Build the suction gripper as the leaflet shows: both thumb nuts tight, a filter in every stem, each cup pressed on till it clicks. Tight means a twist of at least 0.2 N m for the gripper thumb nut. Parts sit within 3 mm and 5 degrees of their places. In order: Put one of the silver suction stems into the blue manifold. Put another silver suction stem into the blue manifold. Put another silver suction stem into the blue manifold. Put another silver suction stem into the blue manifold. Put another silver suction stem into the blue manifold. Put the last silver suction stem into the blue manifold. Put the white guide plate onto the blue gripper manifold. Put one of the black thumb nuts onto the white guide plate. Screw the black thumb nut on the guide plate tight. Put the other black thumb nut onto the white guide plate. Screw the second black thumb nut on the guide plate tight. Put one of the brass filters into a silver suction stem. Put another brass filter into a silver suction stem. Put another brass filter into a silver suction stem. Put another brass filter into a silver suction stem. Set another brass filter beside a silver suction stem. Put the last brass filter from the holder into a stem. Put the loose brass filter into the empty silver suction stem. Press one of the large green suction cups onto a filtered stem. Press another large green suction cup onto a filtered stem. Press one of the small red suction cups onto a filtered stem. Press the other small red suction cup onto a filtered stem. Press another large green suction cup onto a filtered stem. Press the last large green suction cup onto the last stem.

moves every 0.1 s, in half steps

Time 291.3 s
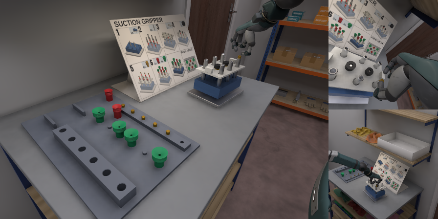C532 R572548432498600505465495594014t517526606i517567608m506543574e616466326

R438506434500480500500
R430510426500478500500
R424516420500476500500
R423522418498476501500
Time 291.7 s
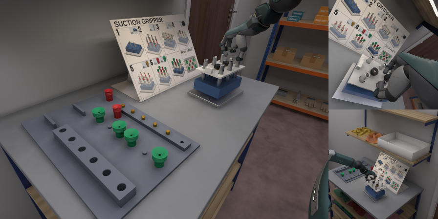C532 R560550419498600505452495588014t517526606i517567608m506543574e617465320

R424524415498476501500
R424526415498474501500
R426530415501474502500
R428536414501474502500
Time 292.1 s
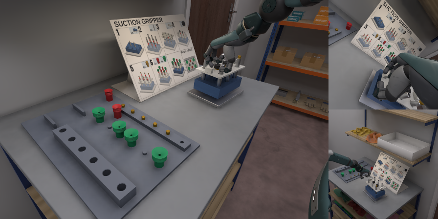C532 R544556400497600505435495576014t517526606i517567608m506543574e617465318

R430538412498474501500
R430538412498474501500
R430538412498474501500
R430536412499474502500
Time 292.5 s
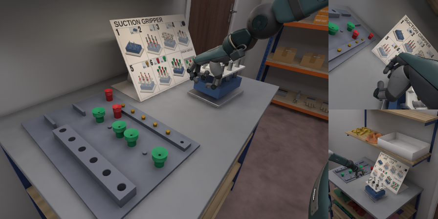C532 R531563384497600504422495563014t517526606i517567608m506543574e615465319

R430536412499474502500
R430534412498474501500
R433532415498474501500
R439530422501478502500
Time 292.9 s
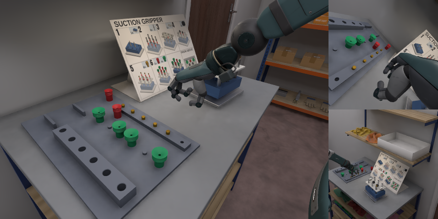C532 R517570367496600503412495547014t517526606i517567608m506543574e608466321

R450526433499482502500
R460522447498486501500
R470518461498490501500
R480518472500494500500
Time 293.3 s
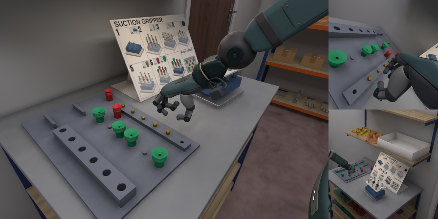C532 R509575357496600502408495538014t517526606i517567608m506543574e602467322

R489514482501496502500
R493510490
R496506495
R499504498500500500500
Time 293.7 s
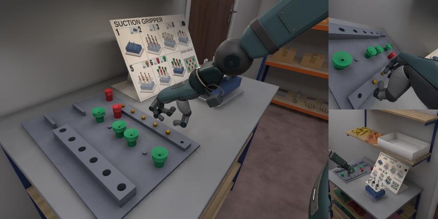C532 R507577354495600502407494536014t517526606i517567608m506543574e600468323

hold
hold
hold
R500510500t501504500i501495500
R498520501
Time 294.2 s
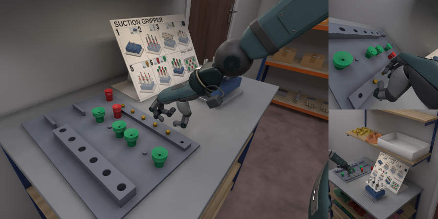C532 R507578354495600502407494536014t517526606i517567608m506543574e599468323

R498532501t500504500i500495500
R500536500i500495500
R502530499t500502500i501495500
R500520500t500498500i501495500
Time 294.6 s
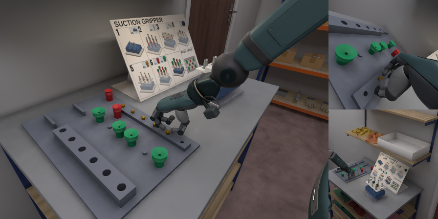C532 R507585354495600502407495536006t518531606i518560608m506543574e594469325

R500510500t500497500i501495500
Ri500495500
Rt500498500i500495500
Rt500501500i500499499
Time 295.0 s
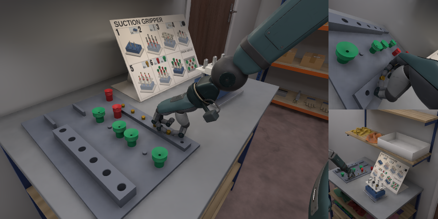C532 R507586354495600502407494536006t517528606i519555609m506543574e593470325

Rt500503499i500498498m500500499
Rt500505499i501497497m500500497
hold
Rt500504499i501495498m500500497
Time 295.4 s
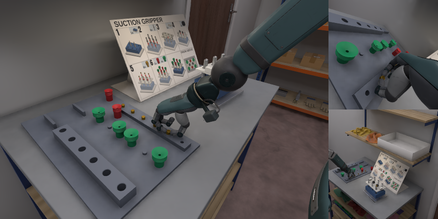C532 R507586354495600502407495536003t518532606i519555608m507543572e593470325

Rm500500497
Ri501494497m500500497
Rt500501499m500500497
R500498500m500500497
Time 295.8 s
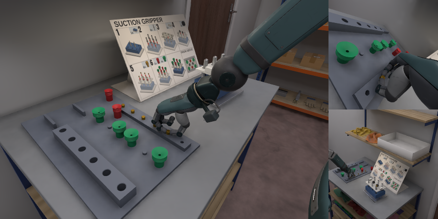C532 R507586354495600502407494536001t518533606i519556609m507543568e593470325

R500490500
R501480502m500500497
R504470507500502500500
R509464516500504500500
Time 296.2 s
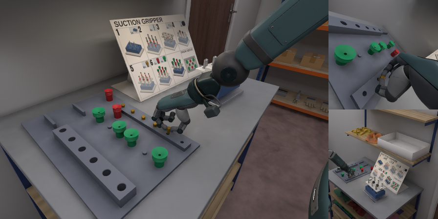C532 R508583355495600502407494536001t518533606i519555609m507543565e596469324

R522462535500510500500m500501498
R534460557500516500500
R547460578499522498500
R552460589499524498500
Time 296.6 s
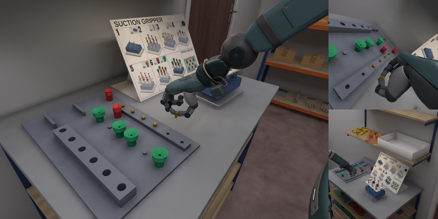C532 R514575365495600502411495546002t518533606i519555608m507544563e604467323

R556458597500526500500
R556458598500526500500
R559456600502526499500
R559454600502526499500
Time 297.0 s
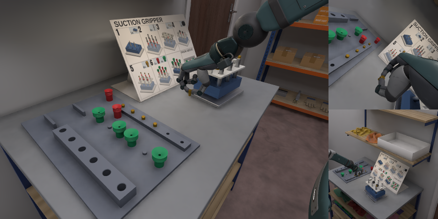C532 R524566384496600503421495561002t518533606i519555608m507544563e610466323

R558452598500526500500
R558454598499526498500
R559456600501524498500
R561460601502524499500
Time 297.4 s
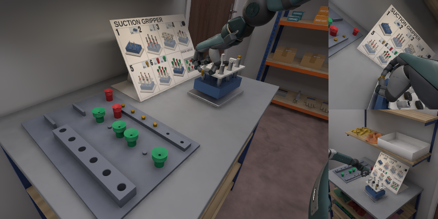C532 R536557403496600503434495575002t518533606i519555608m507544563e612466323

R562464603502524499500
R562470603502524499500
R562478605502522499500
R564482603502522499500
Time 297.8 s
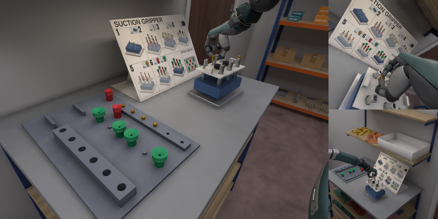C532 R547550423497600504447495585002t518533606i519555608m507544563e611466329

R562488597500520500500
R556492588500518500500
R546496574502514499500
R536498556502510499500
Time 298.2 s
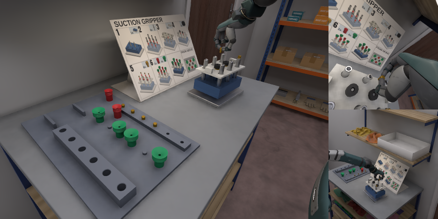C532 R557548440498600504458495591002t518533606i519555608m507544563e610469337

R527498538502506499500
R520500528500504500500
R512502520500504500500
R508502512
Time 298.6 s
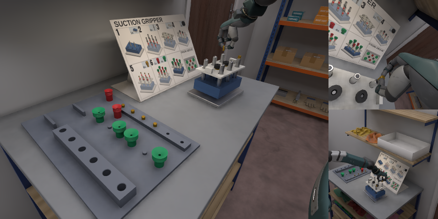C532 R561548446498600504462495592002t518533606i519555608m507544563e609470341

hold
R502500501502500499500
hold
hold
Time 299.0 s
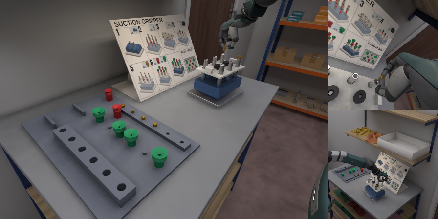C532 R562548447498600505462495592002t518533606i519555608m507544563e609470341

R502508499
R501514498
R501516498
R500510500
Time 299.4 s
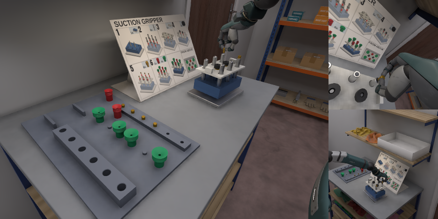C532 R562551447498600505462495592002t518533606i519555608m507544563e609470342

R500510500
R500510500
R500512500
R500514500
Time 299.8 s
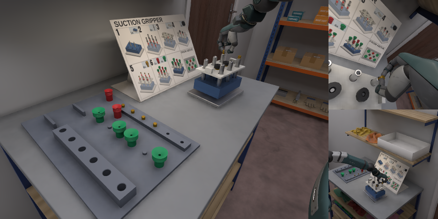C532 R562553447498600505462495592002t518533606i519555608m507544563e609470343

Rt500501500i501494496m500501500
hold
hold
Rt500500499i501497498
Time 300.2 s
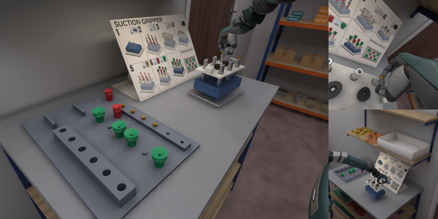C532 R562554447498600505462495592002t518533606i519555608m507545563e609470343

Ri501500500m500499500
Rt500498500i500502500
Rt499496500i499504500
Rt499491501i498513499m500499503
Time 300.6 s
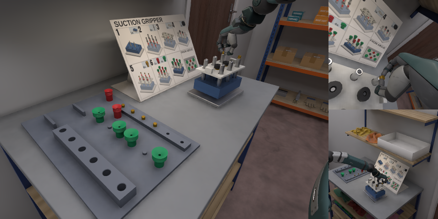C532 R562554447498600505462495592005t518531606i519558609m507544563e609470343

Rt499491502m500499506
Rt500498500i499507499m500499508
hold
R500496500m500500505
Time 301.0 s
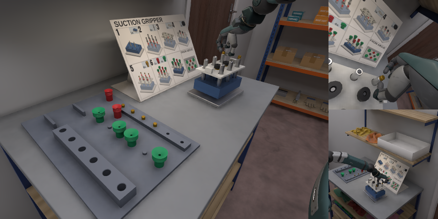C532 R562554447498600505462495592015t517525607i517568608m507543570e609470343

R500492500t500501500
R500484500m500501503
R498478499
R492476492500498500500
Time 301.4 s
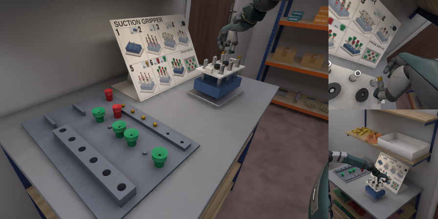C532 R562551447498600505462495592015t517526607i517568607m507544574e609470342

R480482481500494500500
R463492465500490500500
R448500448500486500500
R436506435500484500500
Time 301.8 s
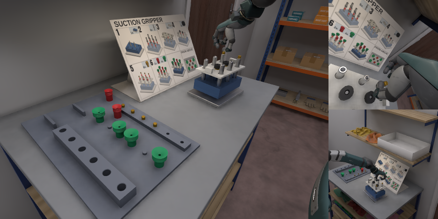C532 R555549440498600505456494590015t517526607i517568607m507544574e609469338

R429510424498480501500
R425514417498478501500
R424520415498478501500
R428524412500478500500
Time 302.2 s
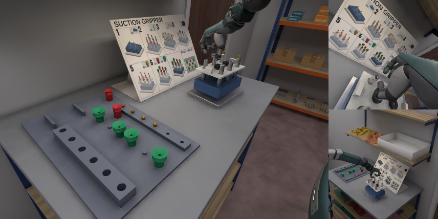C532 R541552424497600504444495582015t517526607i517568607m507544574e608468333

R430528412500478500500
R433530409500478500500
R433534409498478501500
R436536410498478501500
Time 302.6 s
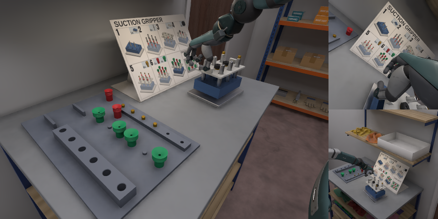C532 R528558407497600504431495572015t517526607i517568607m507544574e607467329

R437536409498478501500
R437536408500476500500
R435536408501476502500
R435536408499476502500
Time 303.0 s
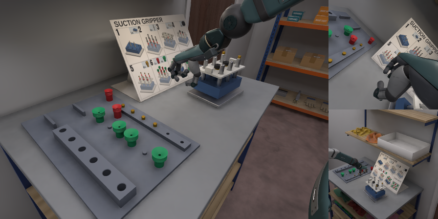C532 R516565389496600504420495560015t517526607i517568607m507544574e603468328

R437534408498476501500
R440532411498478501500
R444530418498480501500
R454526430498482501500
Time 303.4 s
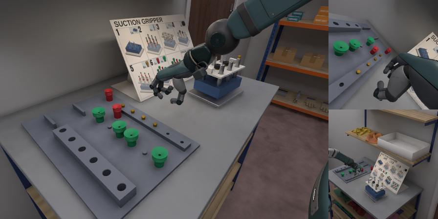C532 R506571374496600503412495548015t517526607i517568607m507544574e597469327

R464522446501486502500
R475518461501492502500
R482516472498494501500
R487512483
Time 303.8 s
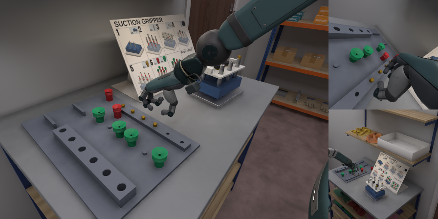C532 R499576364495600502408495540015t517526607i517568607m507544574e592470327

R493510490
hold
R499504498
hold
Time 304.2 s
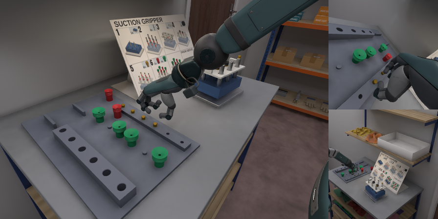C532 R498578362495600502408495539015t517526607i517568607m507544574e591471327

hold
hold
R500510500t500505500i500495500
R500522500
R500532500
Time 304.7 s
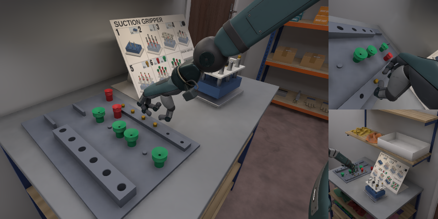C532 R498580362495600502408495539010t517529607i518565608m507544574e590471327

R500534500i500495500
R500530500i500495500
R501522502t500501500
Rt501503500i501495500
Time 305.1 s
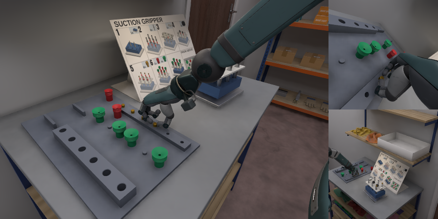C532 R498586362495600502408495539005t517532607i518559608m507544574e586473329

R502504499t501504500i501495500
Rt500504500i500495500
Rt500500499i500499499
R500500500t500502498i500497498m500500498
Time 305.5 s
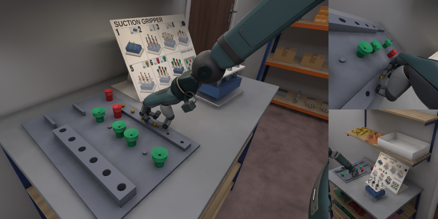C532 R498586362495600502408495539002t517533607i518557609m507544574e586473329

Rt501503497i501497497m500500497
Rt501505498i501496498
Ri501495498m500500497
R500498500t500504499m500500497
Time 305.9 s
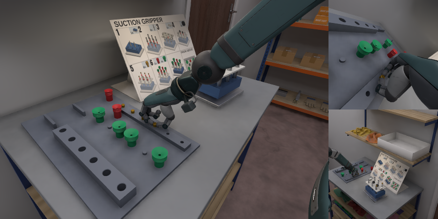C532 R498586362495600502408495539001t518534606i519556608m507544571e586473329

R500492500m500500497
R501484502m500500497
R505474505
R511466509500502500500m500500497
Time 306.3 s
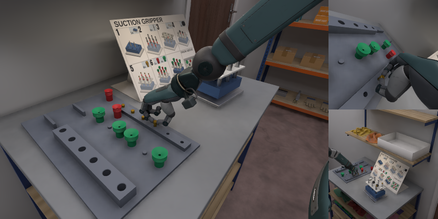C532 R498583363495600502408495539001t518534606i519556608m507544567e588472328

R525462524500506500500
R542460540500512500500m500500497
R559460556500516500500
R570458566500520500500
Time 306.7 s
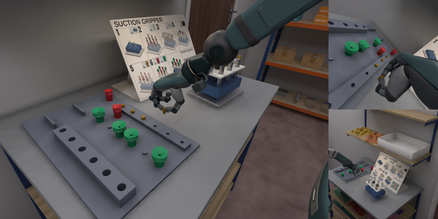C532 R506575370495600502412495546001t518534606i519556608m507544564e597469327

R576458572500522500500m500501498
R577458576500524500500
R580456577499524498500
R579454576501524498500
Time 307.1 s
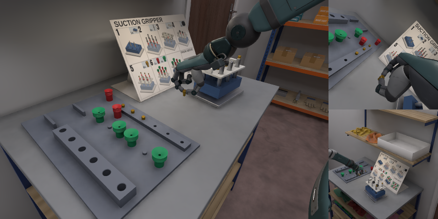C532 R521566384495600503420495560002t518534606i519556608m507545563e607466324

R579450576502524499500
R579450576502524499500
R577450576499524498500
R579452576499526498500
